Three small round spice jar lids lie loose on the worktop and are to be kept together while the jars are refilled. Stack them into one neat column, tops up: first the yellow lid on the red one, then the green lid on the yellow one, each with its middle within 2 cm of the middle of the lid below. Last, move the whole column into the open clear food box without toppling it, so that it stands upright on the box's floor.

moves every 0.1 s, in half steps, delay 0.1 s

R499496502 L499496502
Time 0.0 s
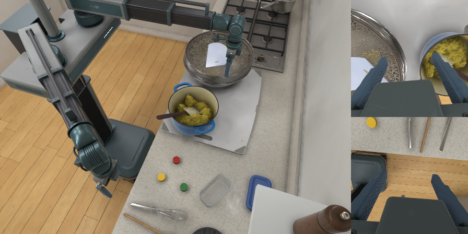C556 R435709324500600500465500406080e421646346 L558709464500600501464500407080e535646474

R502496507500500497500 L486496512
R509496512498502493496 L467496530498498499500
R516494522495504486500 L446496552498494499500
R523492530492504481500 L433496570500492500500
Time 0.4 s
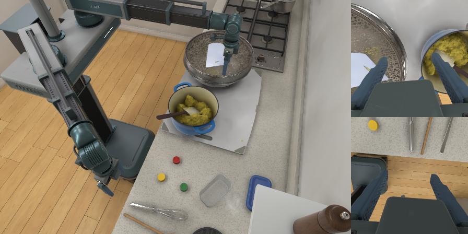C556 R436709326503600499464500407076e420646347 L554709467500600500465500406080e532646476

R529490534491504478500 L429496582500492500500
R532488534490504477496 L430496587500490500500
R532486534491504476500 L432498584500490500500
R532484534491504476497 L432498584500488500500
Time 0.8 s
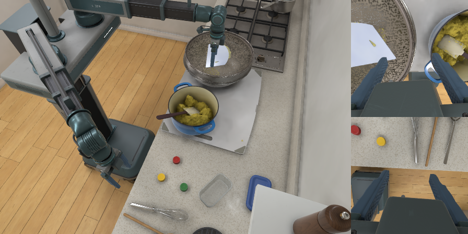C556 R443708332518598492461500408072e417646356 L540709484500600500472500404080e518646490

R530482533490504477500 L429496585500488500500
R530480533491506478500 L431498583500488500500
R532478534491506478500 L431498583502488501500
R532476534490504477496 L431498583502486501500
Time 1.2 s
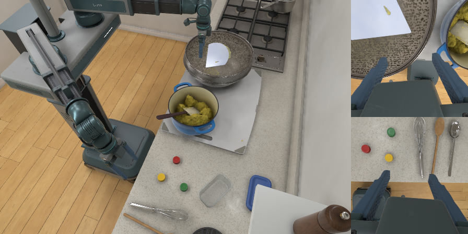C556 R450705339533593485458500409069e414646367 L526709501501600500480500402080e503646505

R529472534490504477500 L429498582500484500500
R531470536490504477500 L426498582500484500500
R532468534490504477500 L425498581500484500500
R532466534490504477496 L425498577502484501500
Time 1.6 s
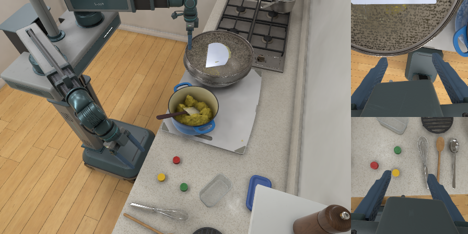C556 R456700346547585477455500411065e411646378 L512709518500600500491500400080e488646520

R532466534490504477500 L424498578502482501500
R530464533488506479500 L424498578500482500500
R530464530488504479500 L423498577500480500500
R524466528490504480496 L428498573500480500500
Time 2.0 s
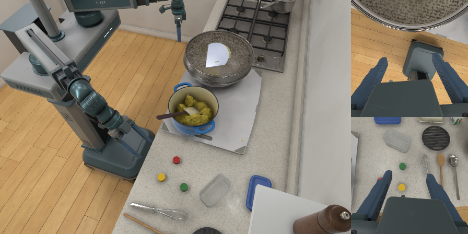C556 R464694352558575468452500412061e410646389 L497709534500600499504499400080e473646533

R519472522492502484500 L441498563502482501500
R514480515494502491500 L458498549502486501500
R510488507496502495500 L476498529502490501500
hold
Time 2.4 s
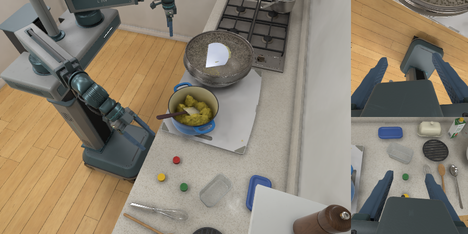C556 R468689356564567463450500413057e409646396 L486709546500600500515500401080e462646543

L498498503
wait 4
L497498500
hold
hold
hold
L497500500
R499504502e498508499 L497506500e498508499
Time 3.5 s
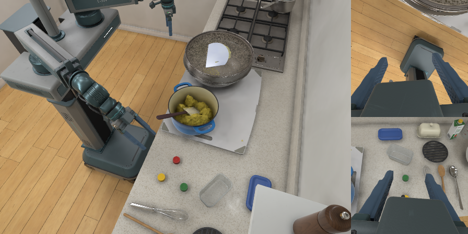C556 R468689356564567463450500413057e409646397 L485709547500600500517500401080e461646544

R499512502e498516499 L497514500e500516500
R499522502e498524499 L500522500e500524500
R497528500e498532499 L500530500e500532500
R497536500e498538499 L500536500e500538500
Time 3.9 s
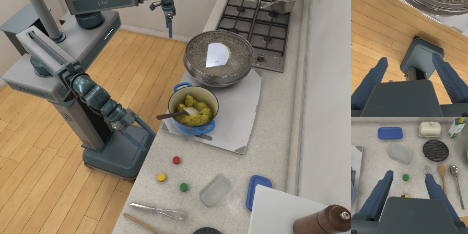C556 R468692356564567463450500413057e409649397 L485713547500600500517500401080e461649544

R498542499e501542498 L497544500e497542500
R500550500e502546497 L497550500e497546500
R499556502e505546496 L497558500e497546500
R499556502e504546495 L499558502e500546500
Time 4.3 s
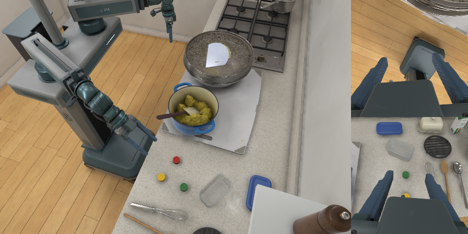C556 R468702356564567463450500413057e409658397 L485722547500600500517500401080e461658544

R497552500e502546497 L499558502e500546500
R497548500e500546497 L500556500e500546500
R497550500e500546497 L498558499e500546500
R500550500e501546498 L497556500e498546499
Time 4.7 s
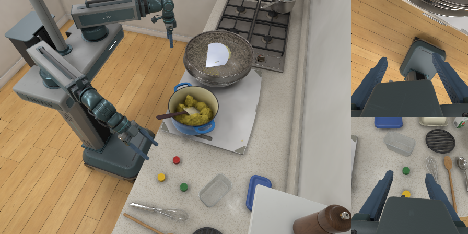C556 R468712356564568463450500413057e410668397 L485732547500600500517500401080e461668544

R500550500e501546498 L497556500e497546500
R499548502e498546499 L499556502e500546500
R497548500e498546499 L500556500e500546500
R497550500e500546497 L500556500e500546500
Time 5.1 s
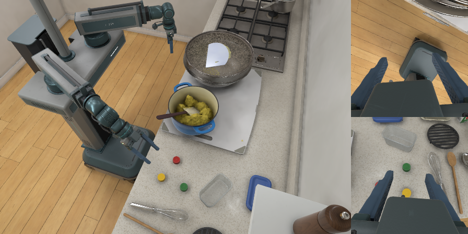C556 R468722356564568463450500413057e410678397 L485742547500600500517500401080e461678544

R500550500e501546498 L498556499e498546499
R500550500e501546498 L497558500e497546500
R499552502e501546498 L499558502e499546502
R497552500e500546497 L499558502e499546502
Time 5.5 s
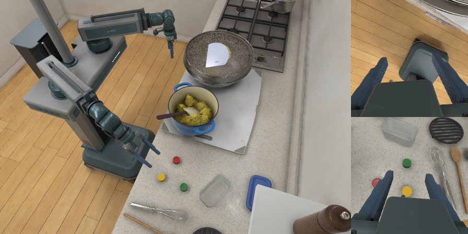C556 R468733356563568463450500413057e410691396 L485753547500600500517500401080e461691544

R497550500e500546497 L499558502e500546500
R497550500e500546497 L497558500e498546499
R499550502e501546498 L498558499e498546499
R500548500e501546498 L500558500e498546499
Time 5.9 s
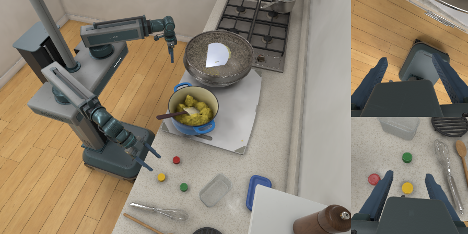C556 R468742356563568464450500413057e410698396 L485762547500600500517500401080e461698544

R500548500e500546497 L500556500e500546500
R497550500e500546497 L499558502e499546502
R497552500e501546498 L497558500e497546500
R499552502e501546498 L497558500e497546500
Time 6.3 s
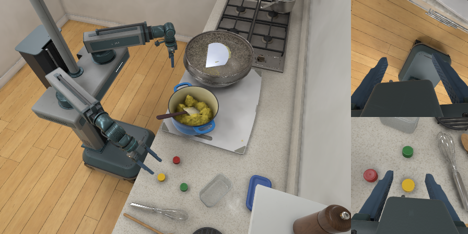C556 R468752356563568464450500413057e410708397 L485772547500600500517500401080e461708544

R500548500e501546498 L500556500e498546499
R500548500e500546497 L500558500e500546500
R497548500e498546499 L500556500e500546500
R497550500e500546497 L497558500e497546500
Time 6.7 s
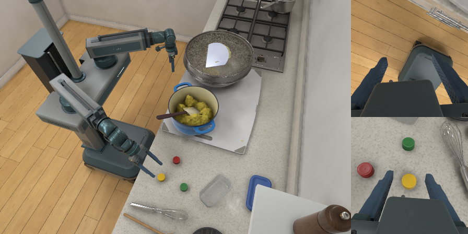C556 R468762356564568463450500413057e410718396 L485782547500600500517500401080e461718544

R499550502e500546497 L497556500e497546500
R500544500e498546499 L499552502e497546500
R500538500e494546501 L500544500e500546500
R497528500e494536501 L500534500e500536500
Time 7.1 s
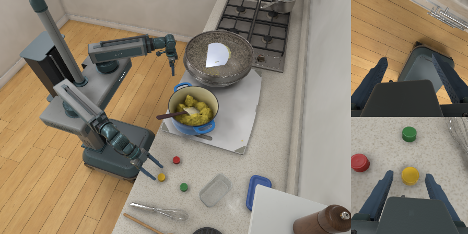C556 R468773356564567463450500413057e409730397 L485793547500600500517500401080e461730544

R497518500e497522500 L498520499e498522499
R499508502e498510499 L497508500e497510500
hold
hold
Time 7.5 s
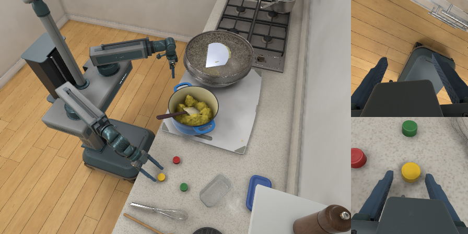C556 R468775356565567463450500413057e409733397 L485796547500600500517500401080e461733544

R507504490503500502500
R516512485505500506495
R516514485504500508500
R512510491502500507500
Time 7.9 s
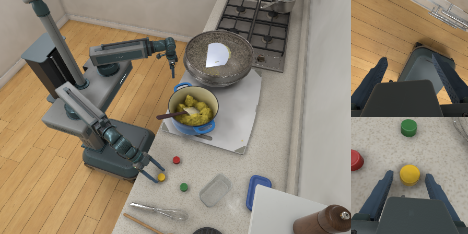C556 R470777354562570465450500413057e412733394 L485796547500600500517500401080e461733544

hold
hold
hold
R497498500500500500483
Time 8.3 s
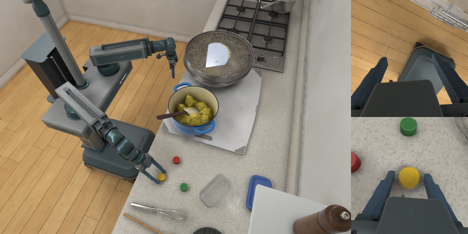C556 R471778354561571465450500413052e415733393 L485796547500600500517500401080e461733544

hold
hold
hold
R500498500
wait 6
R497498500
hold
hold
hold
R500494500 L500494500
R500482500e498484499 L500482500e500484500
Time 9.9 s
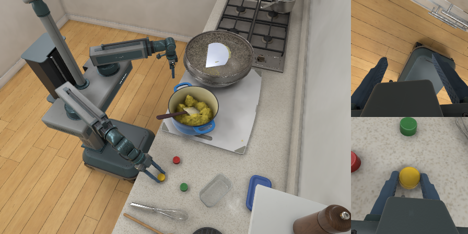C556 R471778354561571465450500413038e415733393 L485796547500600500517500401080e461733544

R499470502e498472499 L499470502e500472500
R497468500e498470499 L499468502e497470500
R497478500e498482499 L497480500e497482500
L498492499
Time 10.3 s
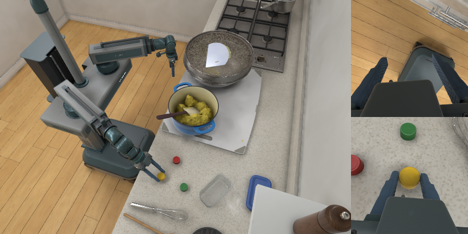C556 R471774354561571465450500413038e415729393 L485792547500600500517500401080e461729544

hold
hold
hold
R512488517498496493500
R528480533496494489500
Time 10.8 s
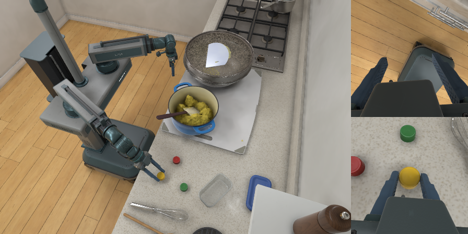C556 R471773354561571465450500413038e414728393 L485791547500600500517500401080e461728544

R542480551494490491500 L499498502
R551486563498488493500
R552492564498488496500
R547496558500490500500
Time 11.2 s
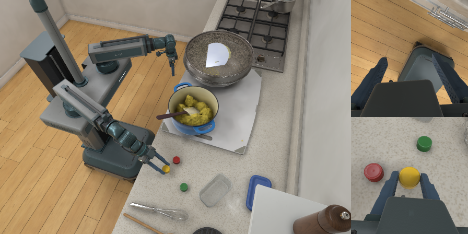C556 R479770363567567467456500410038e417728399 L485791547500600500517500401080e461728544

R540502547500490503500
R533508540504492505500
R523512530504494508500
R512514517504496508500
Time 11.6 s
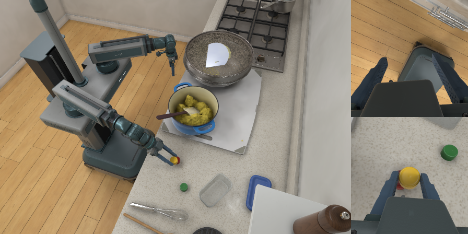C556 R488771373568568472462500408038e424728405 L485791547500600500517500401080e461728544

R506512509504498508500
R502508504504500505500
R499504502502500504500
hold
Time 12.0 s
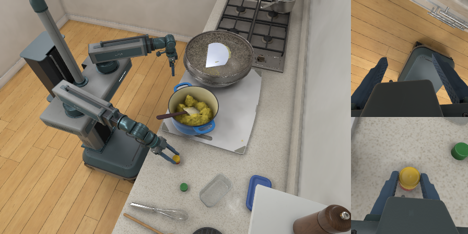C556 R490773376565572475463500407038e428728405 L485791547500600500517500401080e461728544

hold
R497498500500500500518
R497496500498500499500
R494484501496500492500
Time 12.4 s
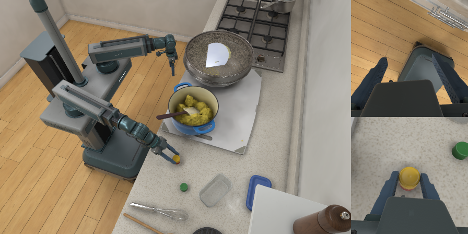C556 R490774376564572475464500407038e428728405 L485791547500600500517500401080e461728544

R490470497492502484500
R490464473492508481500
R499468442495514484500
R510488413499518494500
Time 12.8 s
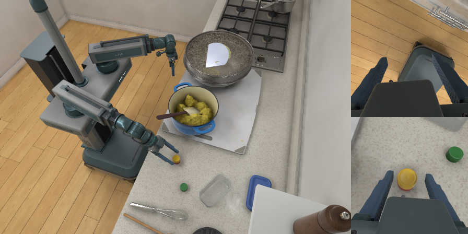C556 R489769374570565470461499408056e424728406 L485791547500600500517500401080e461728544

R515508399502520504500
R519518397504520511500
R518522406506520512500
R513518430506516512500
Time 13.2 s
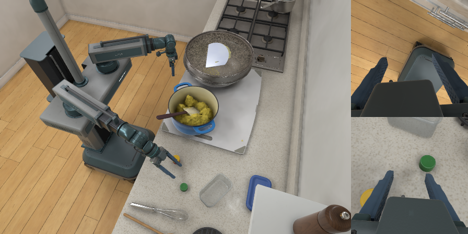C556 R492770352563567462448500415056e434728389 L485791547500600500517500401080e461728544

R506510455504510508500
R501504478
hold
hold
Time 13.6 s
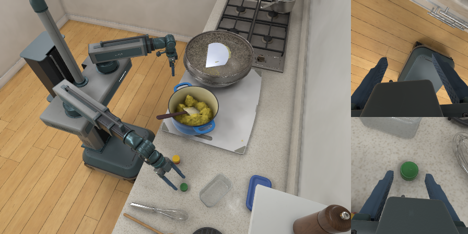C556 R494773344558571460443500418056e438728384 L485791547500600500517500401080e461728544

R497496500
R501498498500500500500
R509508494504500505500
R518516489507500510500
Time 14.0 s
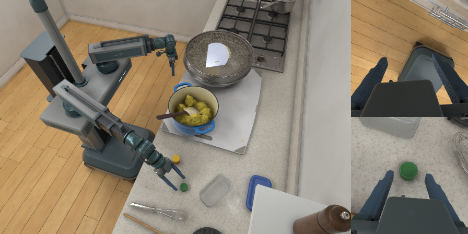C556 R494773343557571460443500418056e438728384 L485791547500600500517500401080e461728544

R520520487510500513500
R514518491509500512495
R509514494507500510500
R505508496505500506500
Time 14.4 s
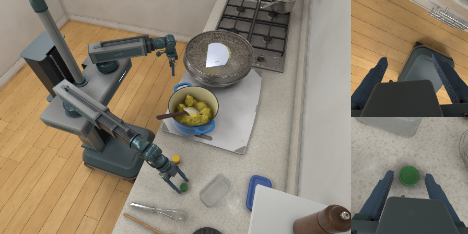C556 R498777341551578464443500418056e445728379 L485791547500600500517500401080e461728544

hold
hold
R497498500500500500484
hold
